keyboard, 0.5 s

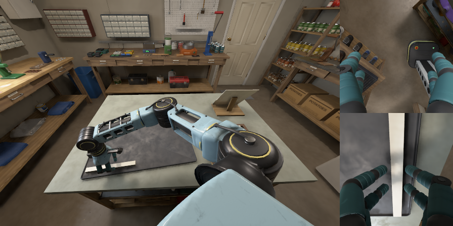R -297 572 249, 0 100 0, 15 0 -99, 28, tips 19 -22 131, 19 22 131, -19 22 131, -19 -22 131. L -528 309 -155, 0 100 0, 68 0 73, 112, tips 19 66 131, 19 -66 131, -19 -66 131, -19 66 131. Base. Head -47 42. Camera 612, 0 67 74, 100 0 0

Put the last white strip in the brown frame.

R> f6 x1 thumb 0 1 0 index 0 -1 0 middle 0 -2 0 ring 0 2 0
